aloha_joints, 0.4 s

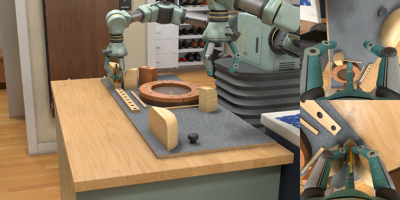R joints 104 24 -110 60 -103 100 -103, 633 -207 68, 1 0 -100, 27 -96 0, 10, tips 0 -12 147, 13 7 147, -11 6 147. L joints 118 62 -92 105 -125 139 33, 423 363 202, 0 0 -100, 76 65 0, 75, tips 0 46 147, 39 -23 146, -39 -23 146. Torso joints 279. Base. Camera 975 1565 479, -26 -93 -28, -96 27 0
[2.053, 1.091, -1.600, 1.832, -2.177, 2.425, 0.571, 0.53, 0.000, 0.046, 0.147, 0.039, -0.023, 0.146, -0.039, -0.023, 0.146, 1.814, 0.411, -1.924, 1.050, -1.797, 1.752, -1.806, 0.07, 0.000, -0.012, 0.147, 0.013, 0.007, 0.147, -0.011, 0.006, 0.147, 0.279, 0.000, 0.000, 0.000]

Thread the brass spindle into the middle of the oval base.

[2.053, 1.091, -1.599, 1.834, -2.177, 2.426, 0.571, 0.53, 0.000, 0.046, 0.147, 0.038, -0.023, 0.146, -0.039, -0.023, 0.146, 1.841, 0.408, -1.928, 1.044, -1.791, 1.780, -1.823, 0.00, 0.000, 0.001, 0.140, -0.003, -0.002, 0.137, 0.005, -0.003, 0.136, 0.279, 0.000, 0.000, -0.001]
